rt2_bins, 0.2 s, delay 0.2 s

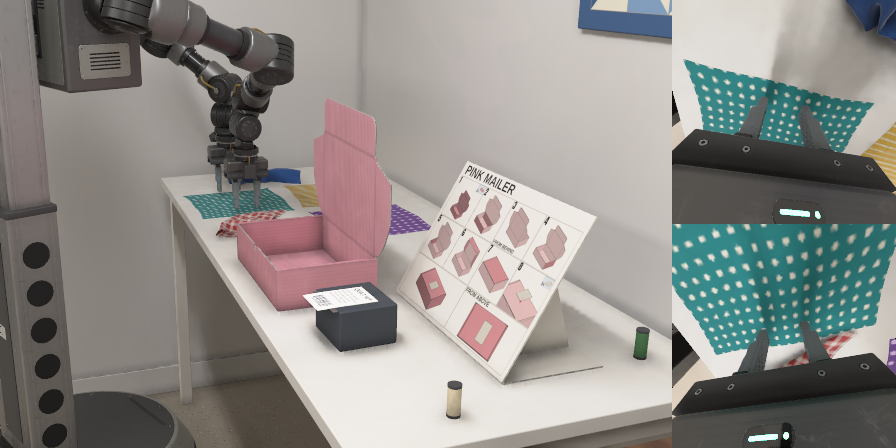R 478 -71 807, 0 1 -100, 94 -34 -1, 44. L 546 114 805, 0 0 -100, 94 -35 -1, 44. Base. Camera -785 -1880 1412, 63 72 -29, 75 -66 1

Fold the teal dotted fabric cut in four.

0 128 128 127 128 128 128 152 128 128 127 128 128 128 152 128 128 128
